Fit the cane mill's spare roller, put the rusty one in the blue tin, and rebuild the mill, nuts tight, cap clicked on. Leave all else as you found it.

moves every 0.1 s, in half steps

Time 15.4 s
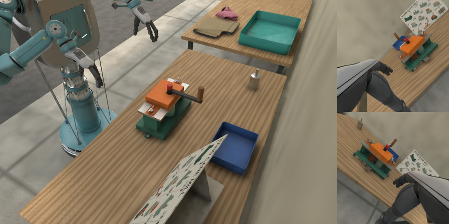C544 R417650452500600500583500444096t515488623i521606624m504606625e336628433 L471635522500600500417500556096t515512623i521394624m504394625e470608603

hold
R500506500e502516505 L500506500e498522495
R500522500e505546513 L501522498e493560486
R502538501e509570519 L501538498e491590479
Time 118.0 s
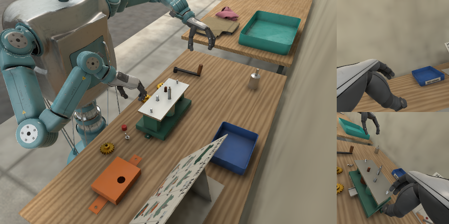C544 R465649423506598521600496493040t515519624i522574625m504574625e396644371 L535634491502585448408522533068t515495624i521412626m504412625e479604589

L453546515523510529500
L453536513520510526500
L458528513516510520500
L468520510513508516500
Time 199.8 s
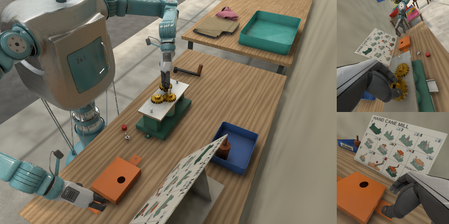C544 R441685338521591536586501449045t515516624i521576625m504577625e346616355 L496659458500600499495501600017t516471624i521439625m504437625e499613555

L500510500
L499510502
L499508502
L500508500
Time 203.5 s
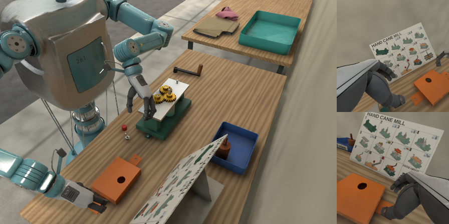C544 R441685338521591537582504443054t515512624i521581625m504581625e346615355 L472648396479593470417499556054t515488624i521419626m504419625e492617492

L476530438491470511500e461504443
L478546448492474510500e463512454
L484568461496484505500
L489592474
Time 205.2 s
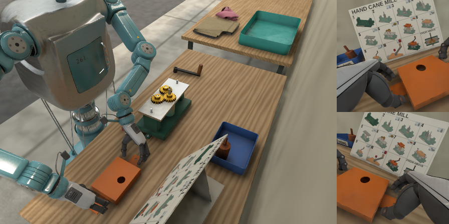C544 R440693340521591536581504442054t515512624i521581625m504582625e347618355 L465693382478591464410496544054t515488624i521419626m504419625e472637481

R505520513 L494520489
R508510516 L491510485
R510504517 L489502485
R511500515 L491500485
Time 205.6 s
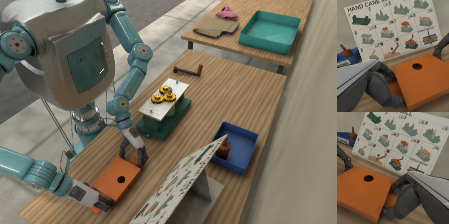C544 R442695343521591536581504442054t514512624i521581625m504582625e348620356 L464695379479591464410496544054t514488624i521419626m504419625e469638478

R508500512 L492498488
R507500509501500498500
Rt503500500e503496497 Lt504499501
Rt504500500 Lt505499501i502499500
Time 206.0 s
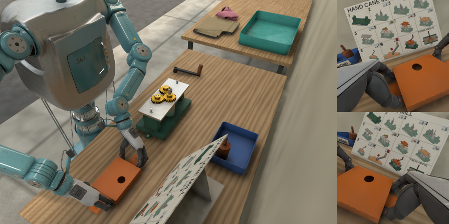C544 R442695343521591535581504441054t512513624i519581625m504582625e348620355 L463695379479591464410496543054t512488624i519419625m504419625e468638477

Rt505499501i503500500 Lt506499501i503499500
hold
Rt506499501 Lt507499500
R506492511i504499500 L492490492t507500500i503500500
R506480511t507499500 L492478492t508500500i503500500e504486495
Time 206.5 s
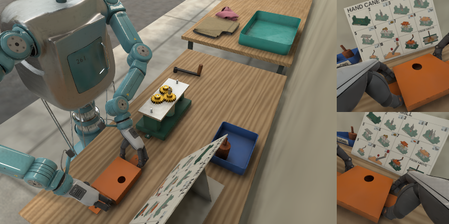C544 R442694343521591535581504441054t513513624i520582625m504582625e348619355 L464694379479591464410496543054t512487624i520418625m504419625e468638477

R506464511 L490460492i503500500e510478496
R506450511t507498500 L490446494t509500500i503500500
R506432511i503498501 L490428492t509500500
R508418512i503498501 L490414492t510500500
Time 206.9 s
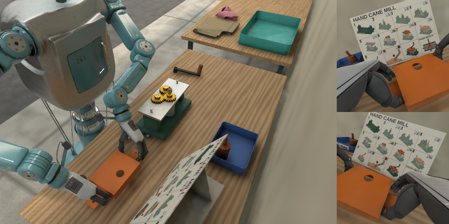C544 R442684343521591535581504441054t514513624i521582625m504582625e346614355 L464685379479591464410496543054t513488624i521418625m504419625e472633477

R508410512t507498501 L490406492e521458491
R505408513 L490402492t510500500e522442488
R505406513 L490402492e521434487
R508408516t508498500 L490404494t511500500i503501501e520428489
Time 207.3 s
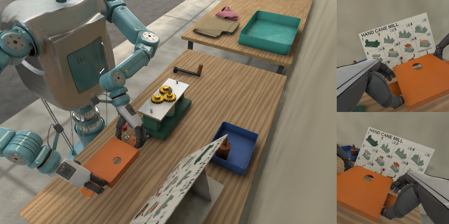C544 R442663343521592534580503441054t514513625i521581626m504582625e342606355 L464663379480591464410497543054t513488624i521419625m504419625e477622476

R513412527 L494408504e524430499
R520416541 L503412519e532430511
R533432566t508498500 L514430545t512499500e546440534
R545454588i503498499 L525452569e556462558
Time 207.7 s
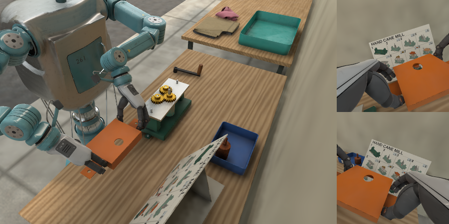C544 R445648349521592534580504441054t514512624i521581626m504582625e342603355 L467648385480591464410497543054t514488624i522419626m504419625e485608480

R554476605505496498500 L535474582e558484574
R556490610t509498500 L537488587t512500501e554498583
R555498612503496497500t509499500 L537496589498500504500t513500501i502501500
R554498614i503499500 L538496590
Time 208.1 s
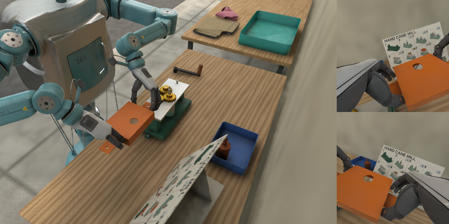C544 R456646371521591535581504441055t514511624i521581625m504582625e354612352 L478646407480591464409497542054t514488625i522419626m504419625e497606498

R554498614 L538496590
R556498614503496499500i503500501 L538496590
R554498614t510500500 L538498590t514499500
R554498614503496497500e611536520 L538498590i502500500
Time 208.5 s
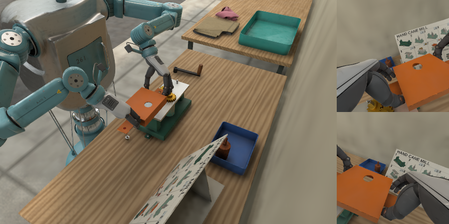C544 R467645392520591535581504442054t514512624i521581625m504582625e374622353 L489645429479591464409496542054t515488625i521419626m504419625e504608521

R554498614t511499500 L537498589497500501500
R553498613503496497500 L537496589t513500499
R553498613 L538496590
R553498613503496499500t512499500 L537496587e476488609
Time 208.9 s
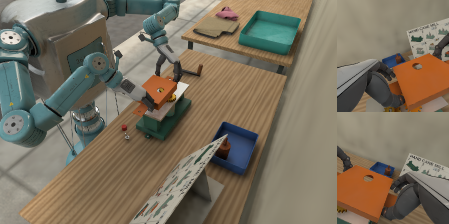C544 R478645413520591535582504442054t514513624i521582626m504582625e396628360 L499645450480591464409497542054t515487624i521418626m504419625e502608546

R550496608 L535498582499500502500i502501500e472482599
R543498598t513498501i503498500 L530500573
R533510577 L520510552t514500500
R524522556 L511520531
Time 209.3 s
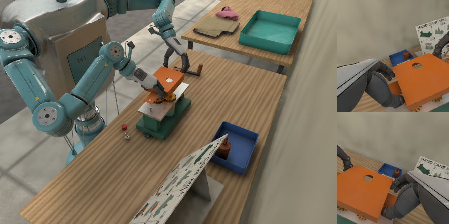C544 R485646427520592535582504443054t514512624i521581626m504582625e413630371 L506646464480591464409496541054t514488624i521419625m504419625e495606565

R513532536t513499500e509516519 L500532511
R506540522e494518508 L493540497
R505544515t514499500e490522504 L489542489
R503542514 L489540489
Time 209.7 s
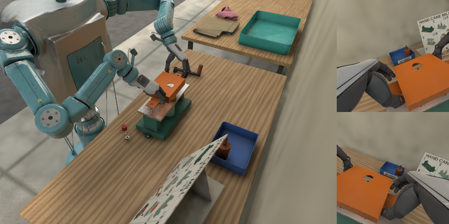C544 R487656430520591535582504443054t514512624i522581626m504582625e413633373 L507656467480591465409496541054t515488624i521419625m504419625e493608568

R503526514i502499500 L489526489t515499500
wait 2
Ri502500500 Li501501500
hold
R501504513 L486502488
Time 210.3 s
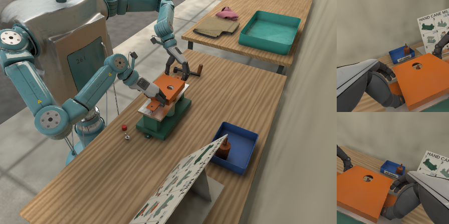C544 R487658430520591536582504443054t515512625i522581625m504582625e412635373 L507658467480591465409496541054t514488624i521419625m504419625e493610568

R499510513t514500499 L484508487497500503500
R499514513 L486514488t516499500
R501514513 L488514488
R503510514i501499500 L489508489
